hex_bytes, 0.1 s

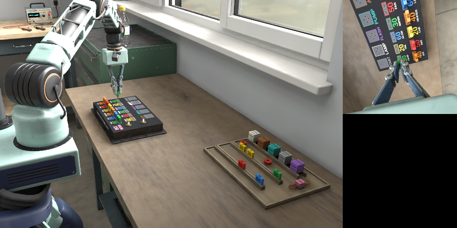R -238 548 1468, 0 100 -1, -91 0 -42, 8. Base. Camera 645, 0 41 91, 100 0 0

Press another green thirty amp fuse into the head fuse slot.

800800800800800800FFF800800800
